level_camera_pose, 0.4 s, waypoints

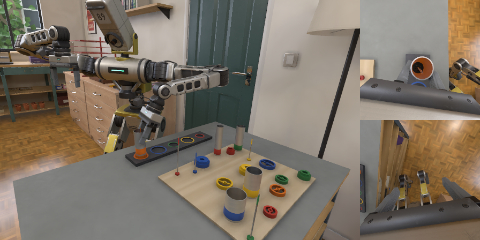R -507 163 925, 0 100 0, -95 0 30, 110. L -145 336 735, -39 89 -23, -50 0 87, 41. Base. Camera 427, 1 32 95, 100 -4 0
R373541481500600500405500530110 L464584434461589477450500587041 B500500500

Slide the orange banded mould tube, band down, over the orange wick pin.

L464584434463591479449500586058
